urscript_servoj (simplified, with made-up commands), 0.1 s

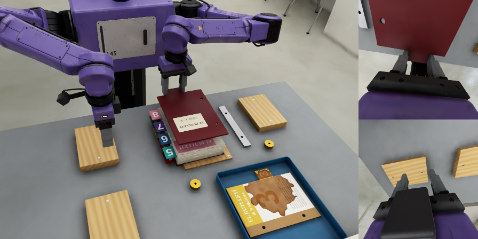R joints 133 36 54 107 -33 -89 -8, 470 -142 106, 0 0 -100, 100 0 0, 58. L joints 98 46 99 133 -35 -119 -51, 327 104 103, -1 0 -100, 0 -100 0, 49. Torso joints 616. Base. Camera 1090 -183 726, -68 28 -68, 33 94 6
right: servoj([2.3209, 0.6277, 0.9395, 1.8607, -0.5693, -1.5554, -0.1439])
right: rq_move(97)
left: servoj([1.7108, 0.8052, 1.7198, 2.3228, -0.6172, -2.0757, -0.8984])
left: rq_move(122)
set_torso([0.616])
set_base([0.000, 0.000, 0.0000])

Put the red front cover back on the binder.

left: servoj([1.7077, 0.8043, 1.7166, 2.3275, -0.6289, -2.0741, -0.8959])
left: rq_move(149)
set_base([0.000, 0.000, -0.0001])
